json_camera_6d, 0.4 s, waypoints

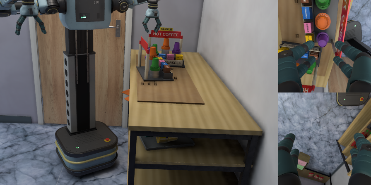R -563 -319 1489, -5 92 39, 86 -15 49, 112, tips 19 -66 131, 19 66 131, -19 66 131, -19 -66 131. L 78 -398 1820, -5 93 37, -98 2 -19, 39, tips 19 28 131, 19 -28 131, -19 -28 131, -19 28 131. Base. Camera 619, 6 -92 -39
{"right": {"position": [-0.563, -0.319, 1.489], "rotation": [-0.508, -0.359, 0.783, 0.860, -0.155, 0.487], "gripper": 0.112, "thumb": [0.019, -0.066, 0.131], "index": [0.019, 0.066, 0.131], "middle": [-0.019, 0.066, 0.131], "ring": [-0.019, -0.066, 0.131]}, "left": {"position": [0.078, -0.398, 1.820], "rotation": [0.184, 0.375, -0.909, -0.982, 0.022, -0.190], "gripper": 0.039, "thumb": [0.019, 0.028, 0.131], "index": [0.019, -0.028, 0.131], "middle": [-0.019, -0.028, 0.131], "ring": [-0.019, 0.028, 0.131]}, "base": [0.000, 0.000, 0.000]}

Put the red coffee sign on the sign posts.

{"right": {"position": [-0.562, -0.319, 1.489], "rotation": [-0.508, -0.359, 0.783, 0.860, -0.152, 0.487], "gripper": 0.112, "thumb": [0.019, -0.066, 0.131], "index": [0.019, 0.066, 0.131], "middle": [-0.019, 0.066, 0.131], "ring": [-0.019, -0.066, 0.131]}, "left": {"position": [0.116, -0.436, 1.859], "rotation": [0.182, 0.385, -0.905, -0.982, 0.023, -0.188], "gripper": 0.040, "thumb": [0.019, 0.028, 0.131], "index": [0.019, -0.029, 0.131], "middle": [-0.019, -0.029, 0.131], "ring": [-0.019, 0.028, 0.130]}, "base": [0.000, 0.000, -0.001]}
